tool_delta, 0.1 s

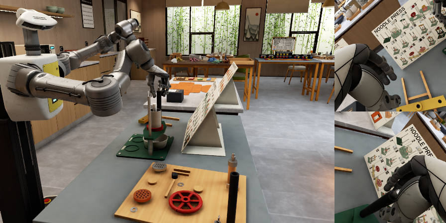R -41 257 1136, 1 100 -1, 83 0 56, 32, tips 15 26 134, 26 74 135, 7 74 135, -11 44 65. L -146 159 1416, 0 100 0, -98 0 19, 28, tips 15 -29 134, 25 -73 135, 7 -73 135, -11 -43 71. Base. Camera 492, 0 29 96, 100 1 0

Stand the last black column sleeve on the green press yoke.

R500500500500500500501t500500500i500501500m500501500r500499506 L500500500500500500499t500501500i500500500m500499500r500500500 B500500500
